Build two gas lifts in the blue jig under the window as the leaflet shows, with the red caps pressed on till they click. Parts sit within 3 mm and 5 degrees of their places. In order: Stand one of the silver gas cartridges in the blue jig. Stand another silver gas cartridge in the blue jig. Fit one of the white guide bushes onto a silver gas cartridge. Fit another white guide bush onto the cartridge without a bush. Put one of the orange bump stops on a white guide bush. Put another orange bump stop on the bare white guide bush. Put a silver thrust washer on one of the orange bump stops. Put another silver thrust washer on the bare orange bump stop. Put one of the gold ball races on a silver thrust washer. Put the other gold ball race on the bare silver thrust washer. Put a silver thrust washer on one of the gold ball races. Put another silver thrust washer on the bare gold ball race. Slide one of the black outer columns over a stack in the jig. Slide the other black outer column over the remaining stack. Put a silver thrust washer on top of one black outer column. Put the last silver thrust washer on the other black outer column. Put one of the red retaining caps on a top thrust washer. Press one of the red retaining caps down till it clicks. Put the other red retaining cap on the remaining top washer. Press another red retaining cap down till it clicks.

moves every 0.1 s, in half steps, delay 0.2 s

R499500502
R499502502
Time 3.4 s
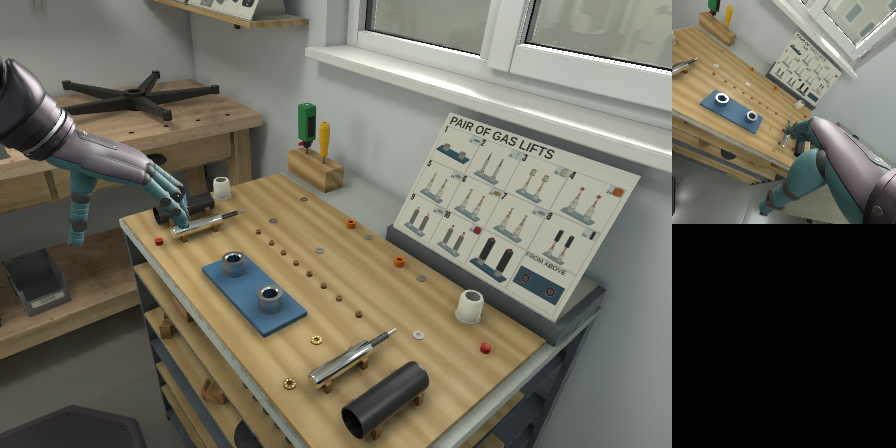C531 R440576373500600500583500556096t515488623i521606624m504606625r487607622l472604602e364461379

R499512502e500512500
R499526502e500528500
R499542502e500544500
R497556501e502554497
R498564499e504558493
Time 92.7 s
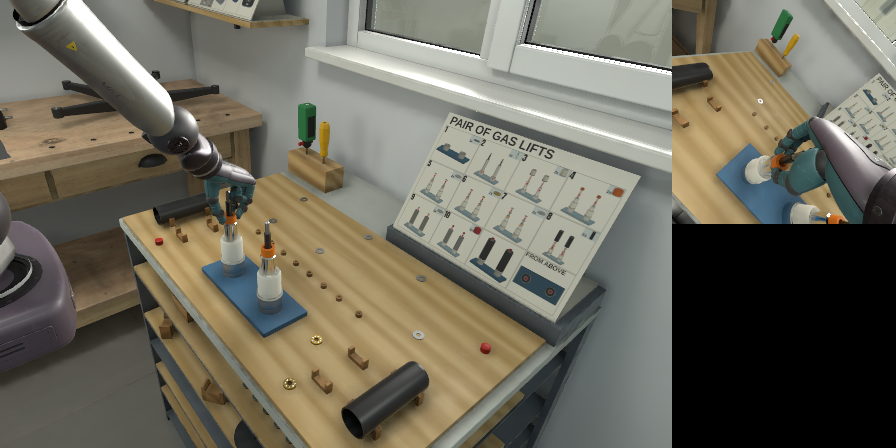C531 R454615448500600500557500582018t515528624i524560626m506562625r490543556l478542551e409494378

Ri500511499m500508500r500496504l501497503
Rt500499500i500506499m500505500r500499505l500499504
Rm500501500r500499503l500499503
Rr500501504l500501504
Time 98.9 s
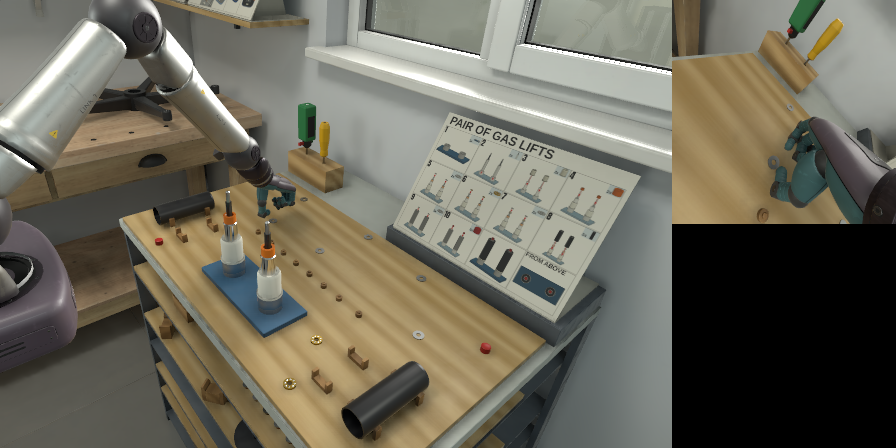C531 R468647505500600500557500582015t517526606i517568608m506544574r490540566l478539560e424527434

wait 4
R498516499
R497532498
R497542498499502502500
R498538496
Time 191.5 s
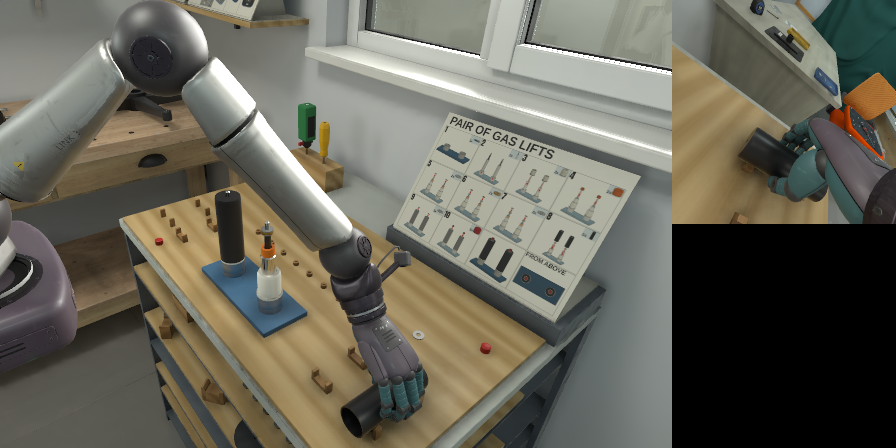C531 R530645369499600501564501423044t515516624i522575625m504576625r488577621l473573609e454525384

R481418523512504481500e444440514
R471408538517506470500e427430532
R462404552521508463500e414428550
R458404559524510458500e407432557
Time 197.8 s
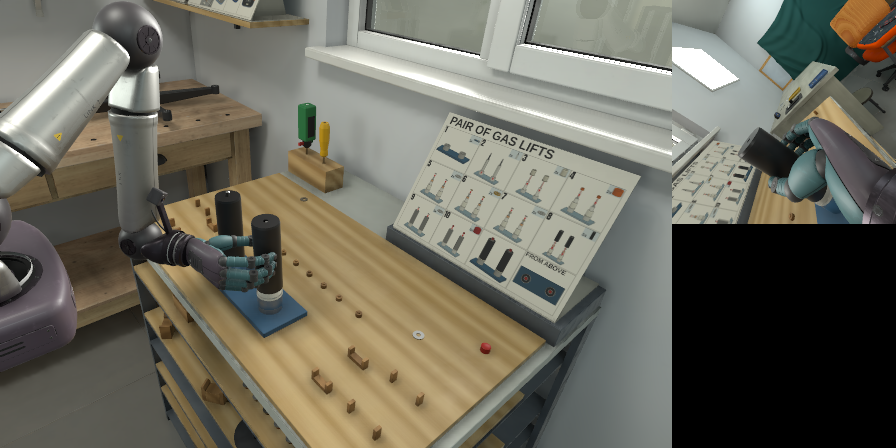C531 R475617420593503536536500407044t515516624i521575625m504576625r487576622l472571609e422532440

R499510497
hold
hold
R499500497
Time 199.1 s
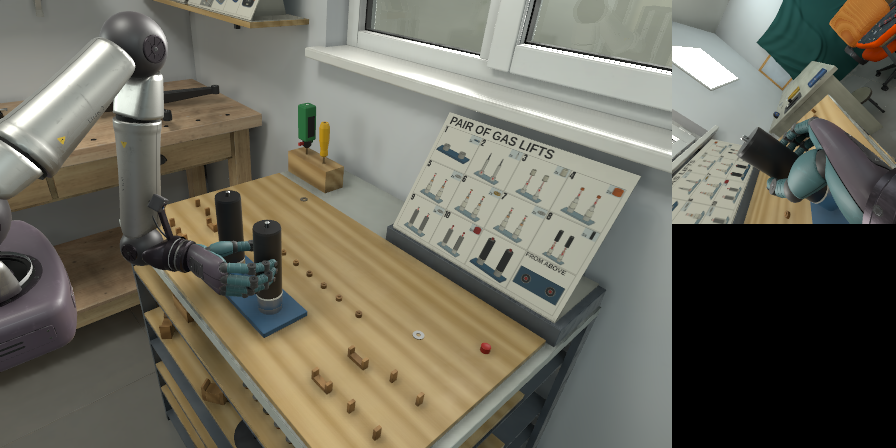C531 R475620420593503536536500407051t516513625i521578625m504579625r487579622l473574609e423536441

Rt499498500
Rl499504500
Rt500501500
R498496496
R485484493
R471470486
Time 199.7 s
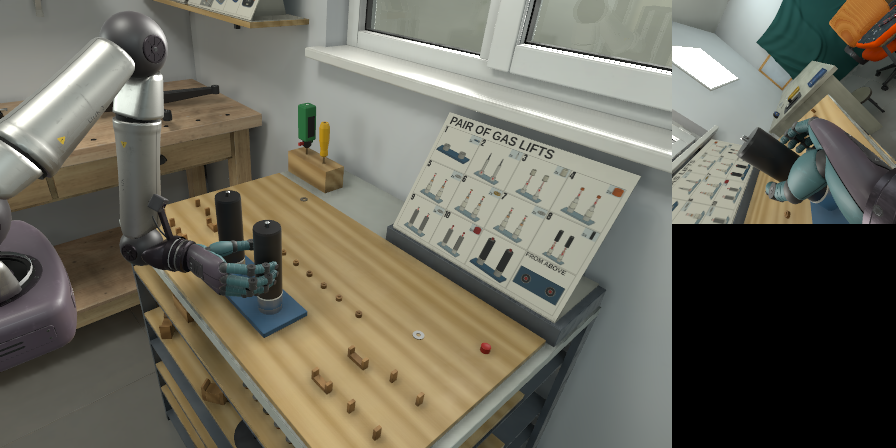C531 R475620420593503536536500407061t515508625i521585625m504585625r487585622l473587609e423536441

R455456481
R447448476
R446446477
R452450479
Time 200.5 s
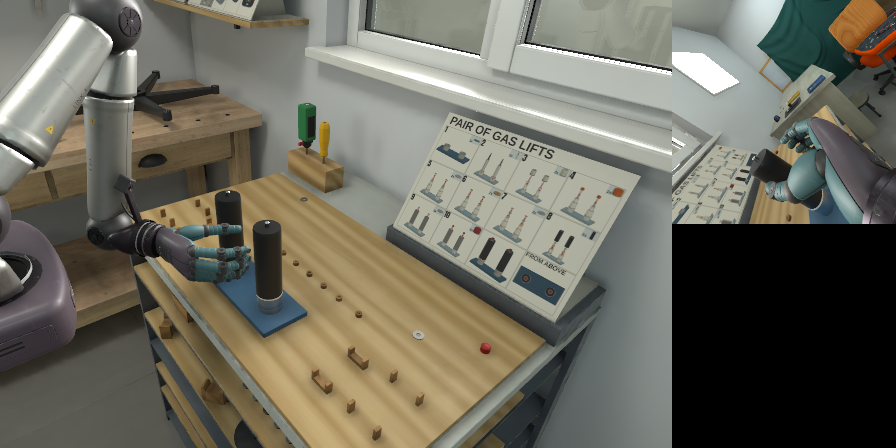C531 R463608415593503536536501407061t515509625i521585625m504585625r487585622l472587609e415525437

hold
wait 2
Rt500498500i499503500m500494498r501499499
Rt500492501i498510501m500478489r501485495l501495501
Rt500484500i496513500m501466472r502462477l504469494
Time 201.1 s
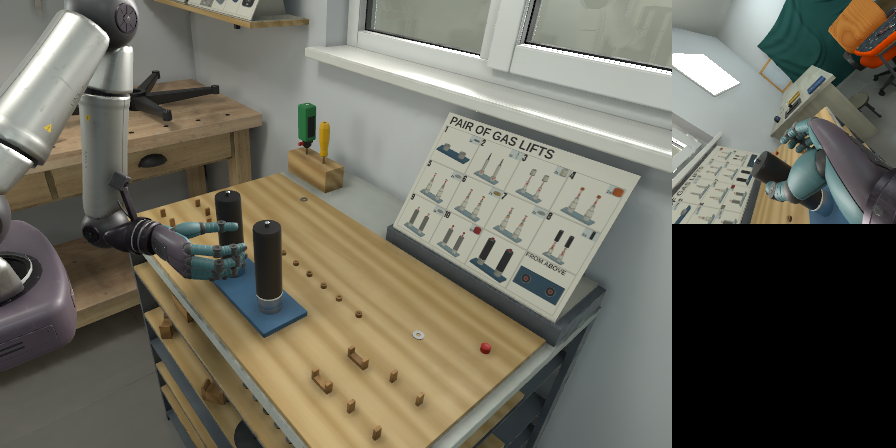C531 R463608415593503536536500407061t515509625i521585625m504585625r487585622l472587609e415524437

Rt500483498i495516498m502468458r502460458l507453473
Rt500488498i496511498m501482466r500474456l505462454
Rm501494483r501492469l502486459
Rm501498493r501499487l500500481
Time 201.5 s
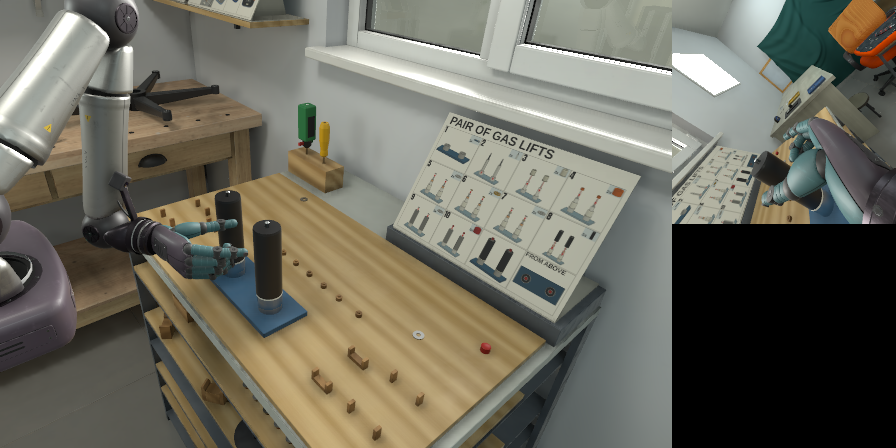C531 R463608415593503536536500407065t515494625i517599626m505550596r489547598l477553602e415524437

Rm500500495l501500496
Rr500500498l500500498
Rt500506501i500497501m500500498r500501498l500500496
R509488496497498505500t500516501i500488501l500501497
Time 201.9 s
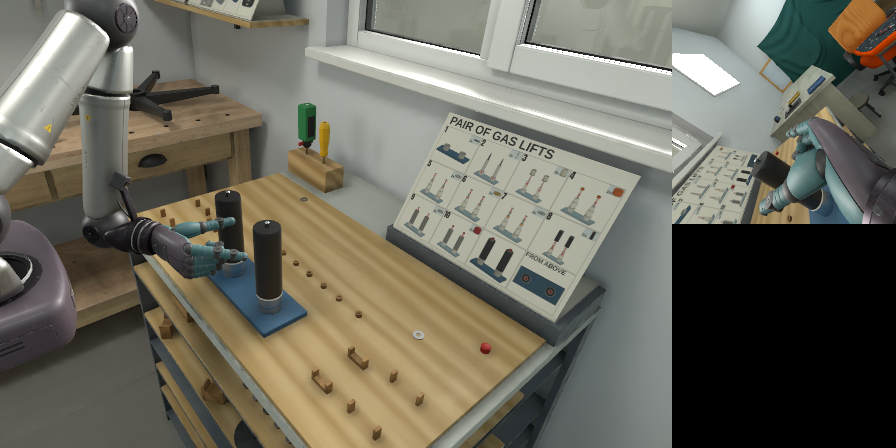C531 R463608415593503536536500407071t515488623i515604624m506543577r490540568l479539563e415524437

R520474494494498510500t500515499i500488501
R540448492487494520500t500512494i500489496
R555428492482492529500t500511487i500490488
R575422491476490537500t501511485i501488483
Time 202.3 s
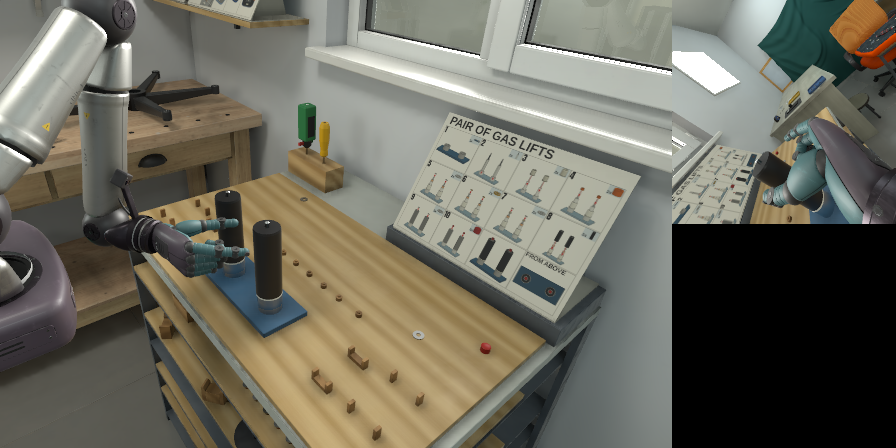C531 R465606415593506536536500407049t515504623i515591626m506543575r490540566l479539560e414518431

R592432490474490541500t501512488i501490486
R606454489473488539500t501512494i501490493
R615476490473488539500t501508498i501491499
R618500490472486541500t501503499i501495500
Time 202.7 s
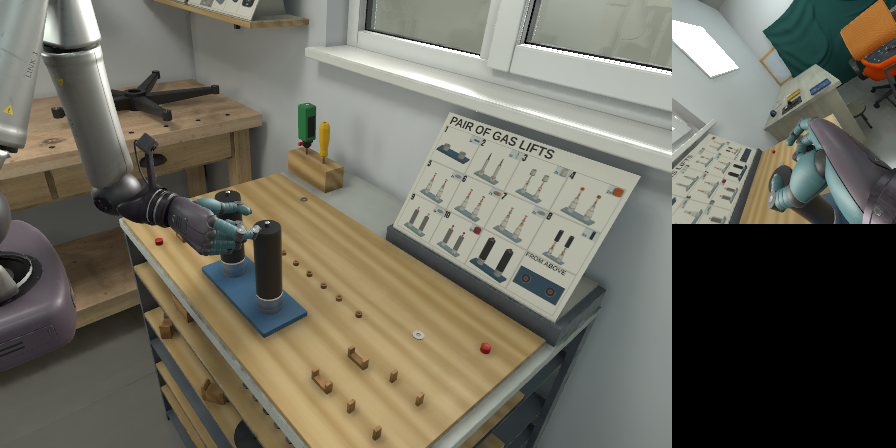C531 R474597414589525538540497408029t516516609i516577609m506543575r490541566l479539560e409502411

R621518489473488542500i500497500
R618534490473488542500t500499500
R615546490473488542500t500502500
R611554490473488542500t500501500i501497499m500500499
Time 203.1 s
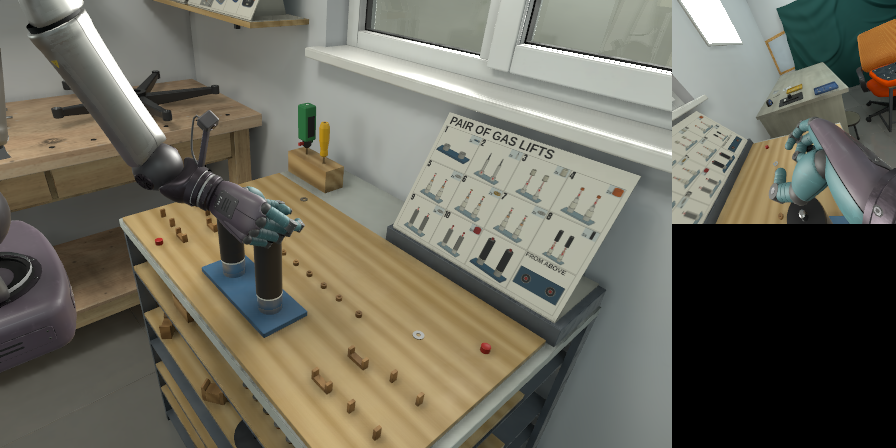C531 R492596413578550538547493412018t517524606i517569608m506543575r490541566l479539560e407496397

R609562489473488542500t500501500i500499500m500500499
R604566490473488542500t500502499i500497499
R601572490472488541500t500501500i500501500m500500501
R598574491473488539500m500500501
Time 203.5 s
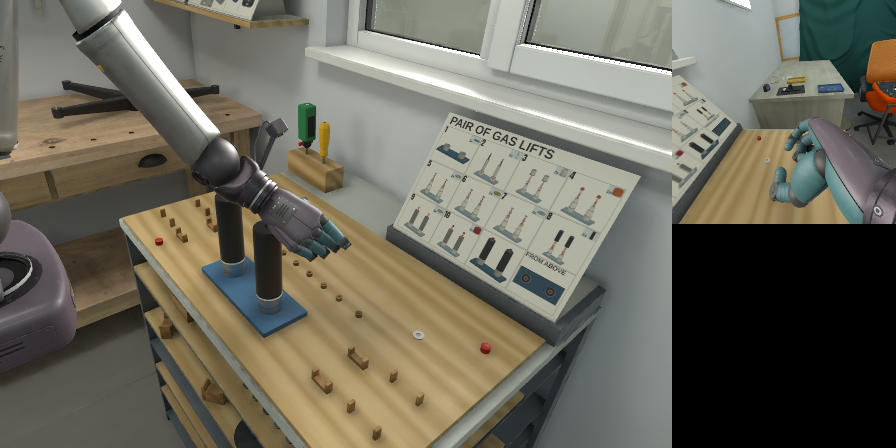C531 R512606411559574533555492417016t517525606i517567607m506543574r490541566l479539560e418501401

R595578492473488539500
R592582492474488541500
R590586493473488542500
R585590493473488542500
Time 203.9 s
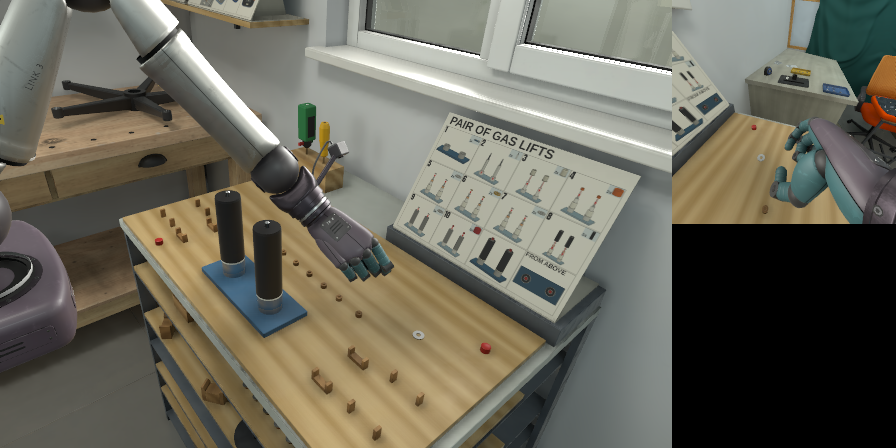C531 R525617410542587525561493421015t517526606i517568607m506543574r490541566l479539560e429508404

R581592492473488542500
R572592491475488539500
R562588492476490537500
R545576493482492529500
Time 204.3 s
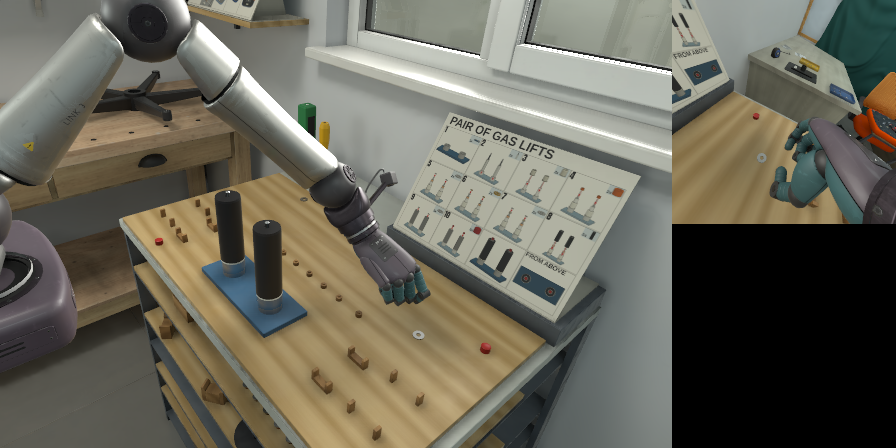C531 R539632409520597513567496426015t517526606i518568607m506543574r490541566l479539560e448522399

R527560496487494520500
R513538499
hold
hold
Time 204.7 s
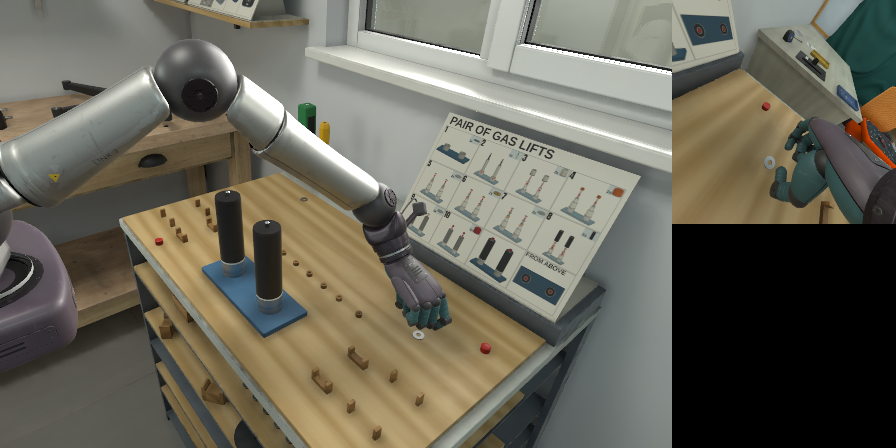C531 R547646407501600502571501429015t517526606i518568607m506543574r490541566l479539560e461540396

R498500499
hold
hold
hold
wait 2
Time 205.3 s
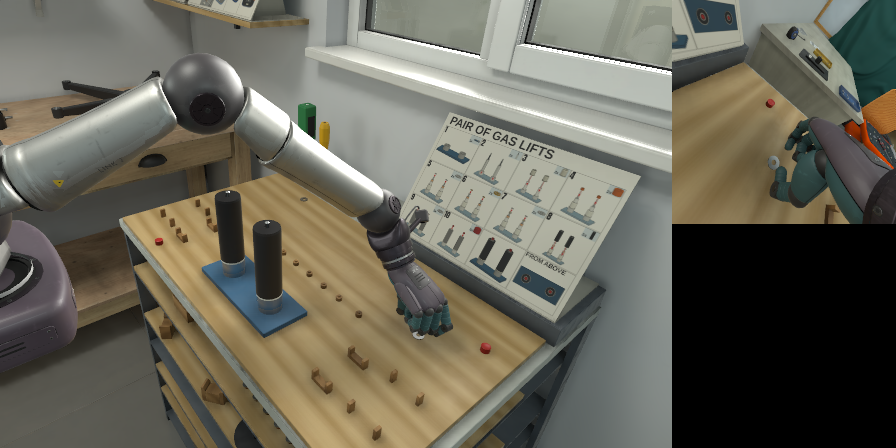C531 R547647407500600501571501430015t517526606i518568607m506543574r490541566l479539560e461541396

hold
hold
R499498502
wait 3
R497516501
R499532502499502502500
R499542502
R500538500
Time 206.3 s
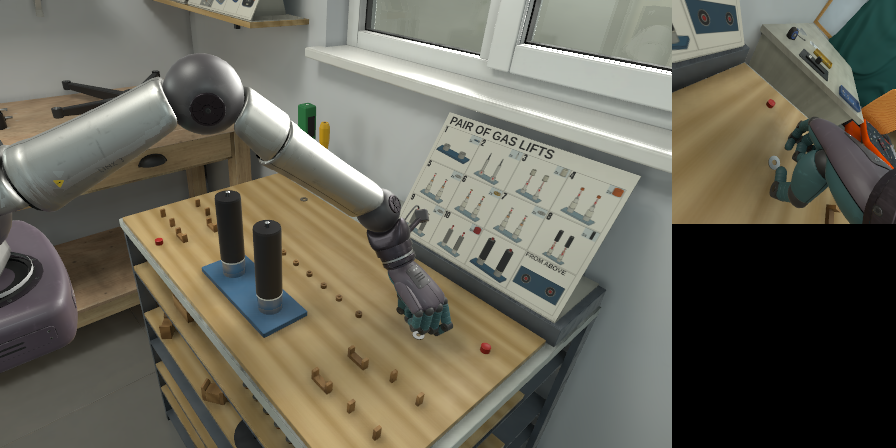C531 R547648407500600501571501430015t517526606i518568607m506543574r490541566l479539560e462542397

R498524499500500500500
hold
hold
Rt500505500i500496500
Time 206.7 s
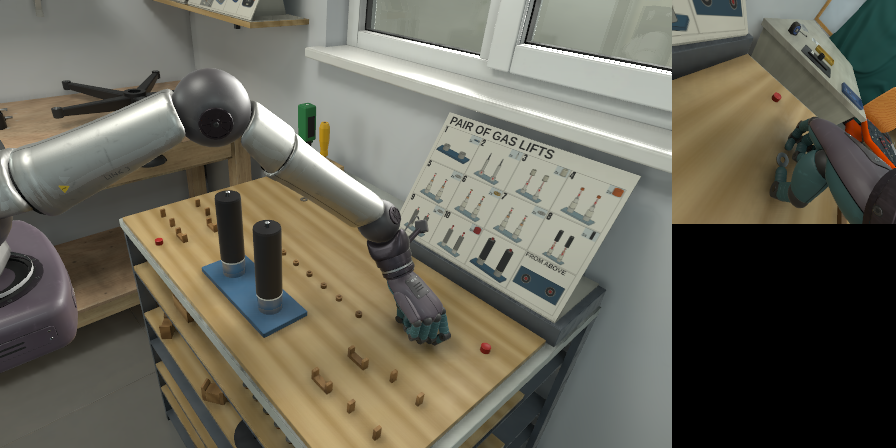C531 R547654408499600500571501429015t517526606i518568607m506543574r490541566l479539560e463546397

Ri500496501
Ri500496501
Ri500496501
Rt500501500i500495500
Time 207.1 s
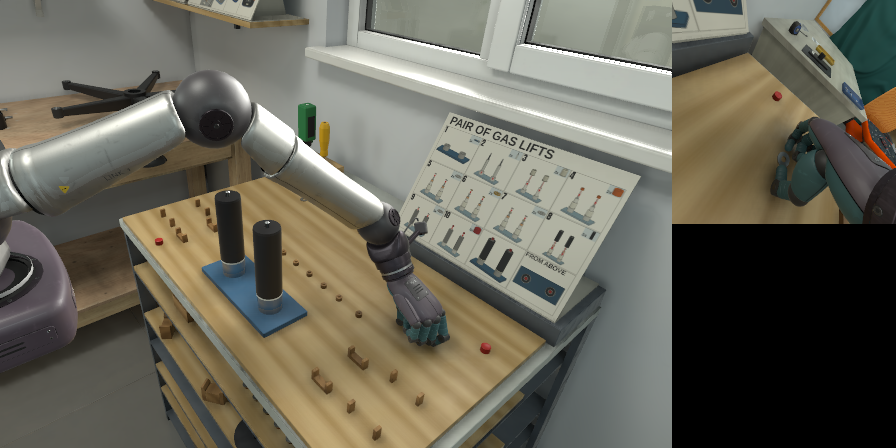C531 R547654408500600500571501429011t517529606i518566607m506543574r490541566l479539560e463546397

Rt500502500i500495500
Rt500503500i500497500
Rt500500499i500498499m500500499
Rt501503498i501496498m500500497r500500497l500500497
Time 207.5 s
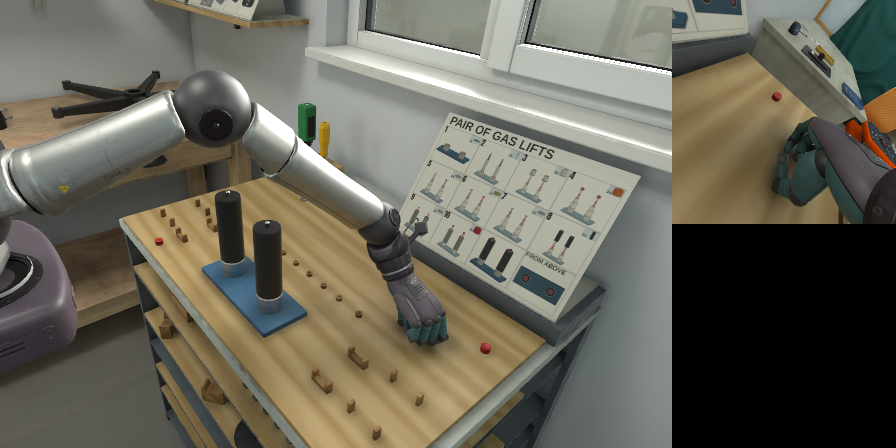C531 R547654407500600500571501429007t517531607i518562608m506543574r490541566l479539560e463546397

Ri501495498l501500497
Rt501505498m500500497r500500497
Rm500500497r500500497l501501498
Ri501495498m500500497l501500498
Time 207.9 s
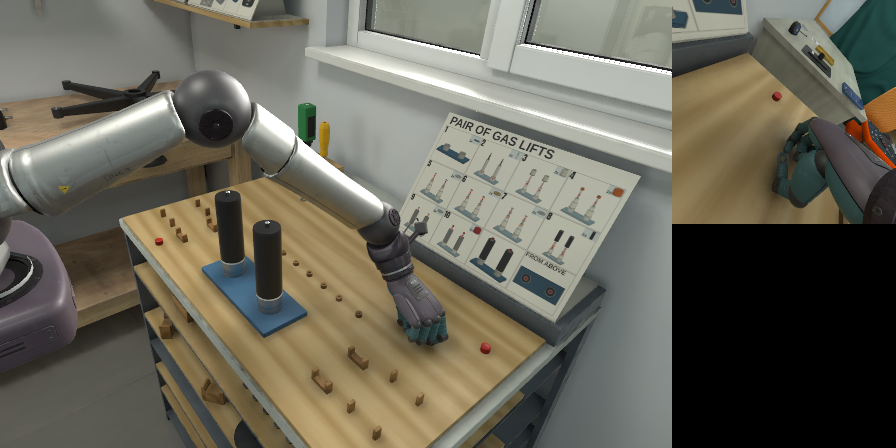C531 R547654407500600500571501429007t517531606i518562608m506543572r490540563l479539557e463546397

Rt501504498m500500497r500500497l500500498
Rm500500497r500500497l500500498
hold
Rm500500497r500501497l500501498
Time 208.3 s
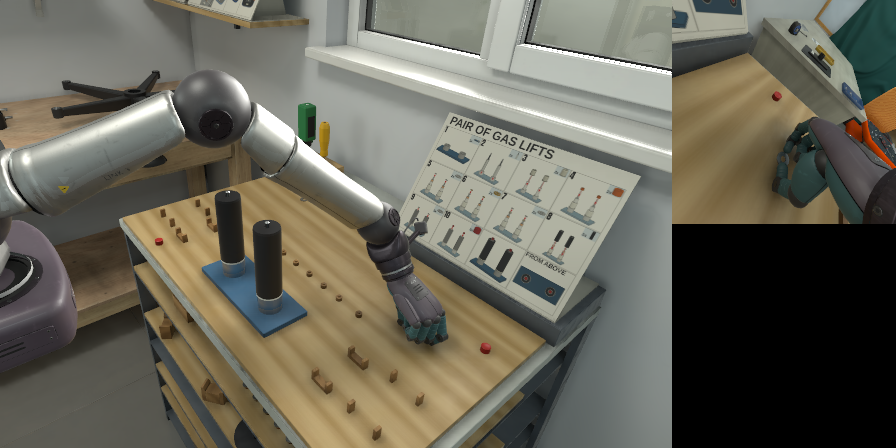C531 R547654407500600500571501429007t517531606i518562608m506543568r490540560l479540555e463546397

R497500501
R497492501
R494480501m500501498r500501499l500501499
R483462504
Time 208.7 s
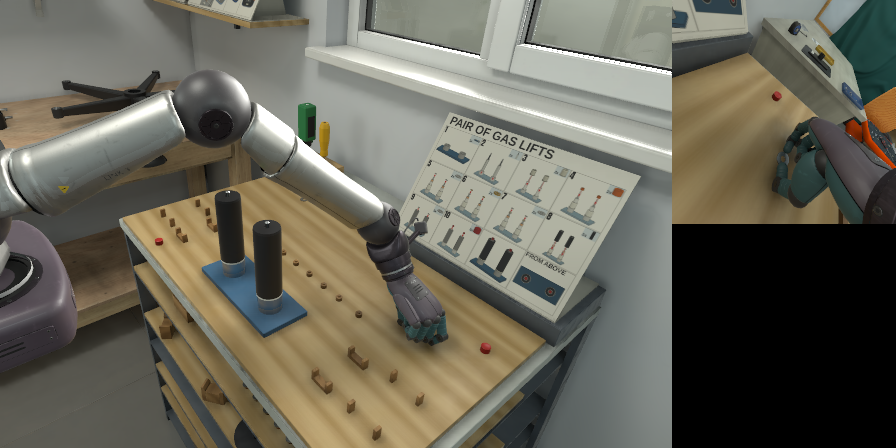C531 R547654408499600501571501429007t517531606i518562608m506543564r490541557l478541552e463546397

R467446503t500502499i500497499m500501500r499501500
R442430509m500500503r500500502l501499501
R421416512r500500503l501499502e445406505
R408406518500496500500m500500503e430394503
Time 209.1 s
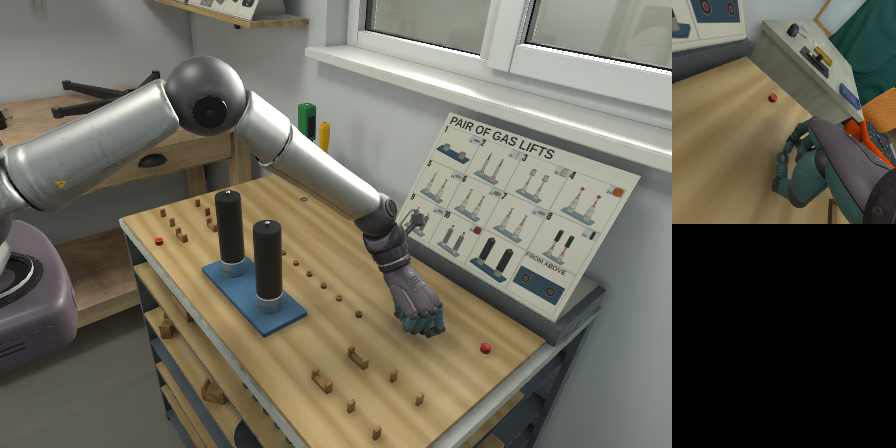C531 R544649408500600501571501429007t517531606i518562608m506545564r490542557l478541552e461542397

R400402519500492500500e420392499
R399400521500484500500
R399398521499476502500t501503498
R398398523499470502500i501496498m500500499r500500499
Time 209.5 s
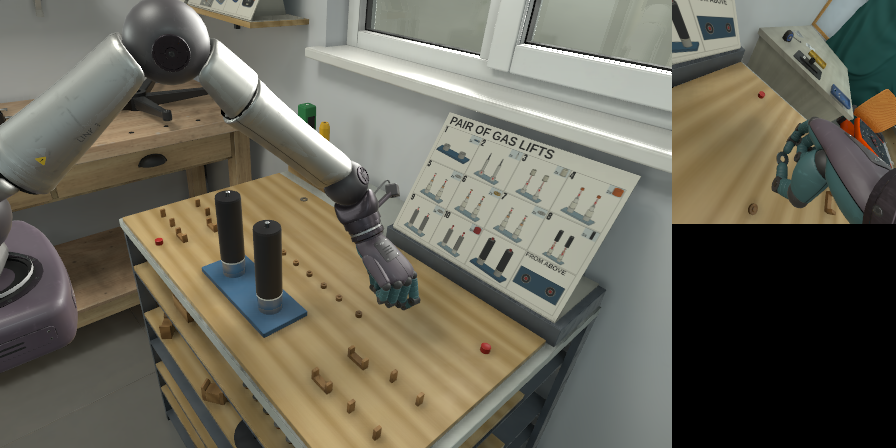C531 R529633411500600501573500432007t517531606i518562608m506544567r490542559l479541554e448521397

R398398523499466502500i501495498m500500498l500500499
R397398525501464503500t500504498m500500497r500501498l500501498
R396400522501462503500
R392404521500462500500m500500498r499501498
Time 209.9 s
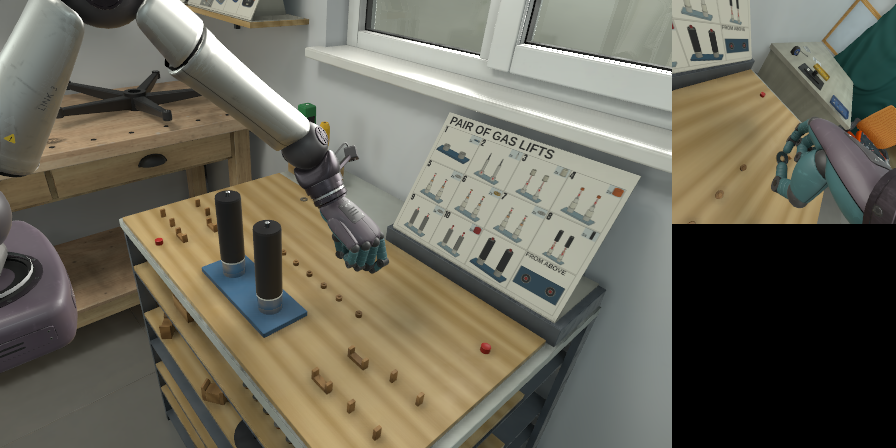C531 R515618415500600500583500444007t518531606i518562608m506544566r490542559l479541553e436510393

R390410520500462500500
R384422519500464500500
R381438517499466502500
R385466510499468502500
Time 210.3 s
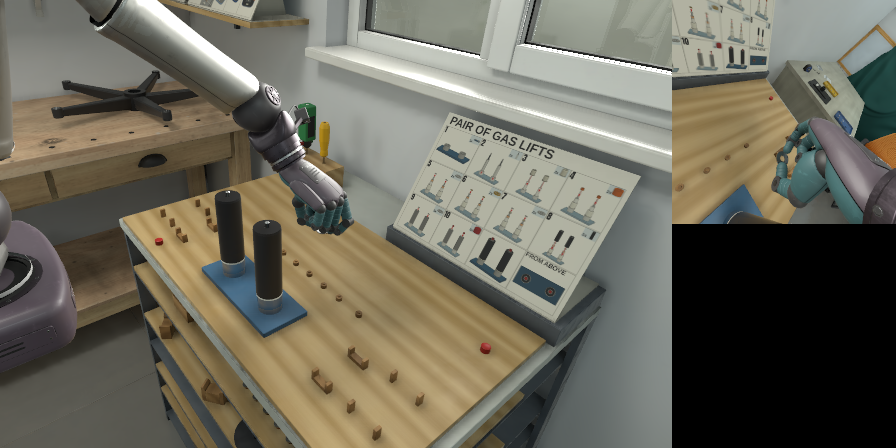C531 R498603418500600500592500462007t518531606i518562608m506544563r490543557l478542552e418498386

R398492504499472502500
R425514499502478501500
R452524498502484501500t500503499
R475520498t500501499i501497499m500500501
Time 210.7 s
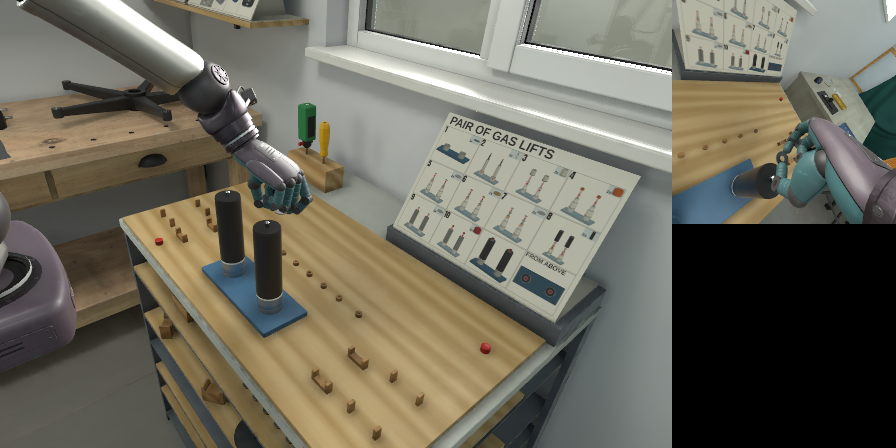C531 R479598420500600500598500479007t518531606i518562608m506544563r490543557l478542552e398492379

Rm500500502r500499502l500499501
Ri500497499m500500503l501499502
Rm500500503r500499503
hold
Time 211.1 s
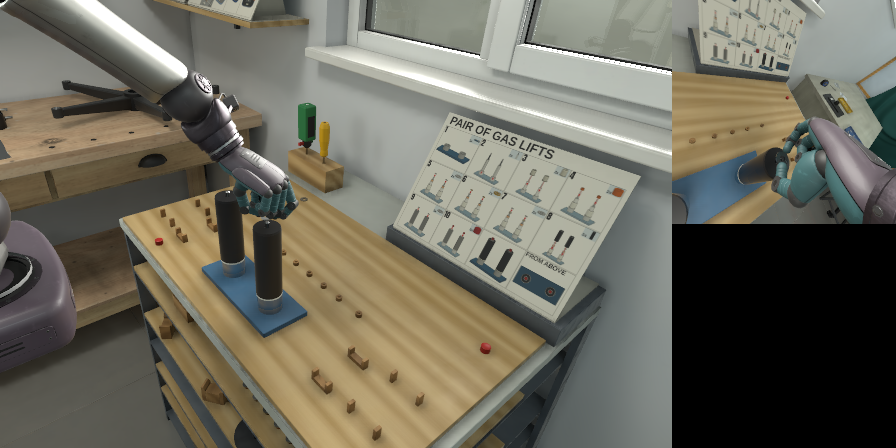C531 R476601420499600500599501483007t518531606i519562608m506544565r490542558l478541552e397491379

hold
hold
hold
Rm500499501l500500501
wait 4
R502500497
hold
hold
